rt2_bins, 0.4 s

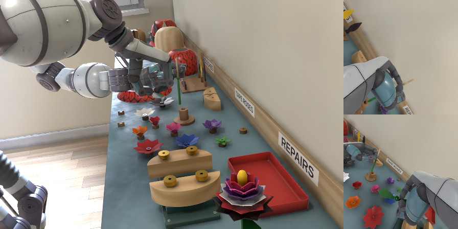R 644 -200 194, 0 0 -100, 94 34 0, 0, tips 24 44 133, 27 68 135, 9 54 88. L 719 23 182, 54 -84 9, -84 -54 3, 0, tips 25 -47 133, 28 -66 135, 9 -55 81. Base. Camera 692 -1054 503, -1 92 -40, 99 -3 -10

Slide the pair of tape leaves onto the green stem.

0 128 128 128 128 128 128 255 128 128 128 128 128 128 128 128 128 131 127 128 120 127 129 254 128 128 128 128 128 128 128 128 128 128 128 128
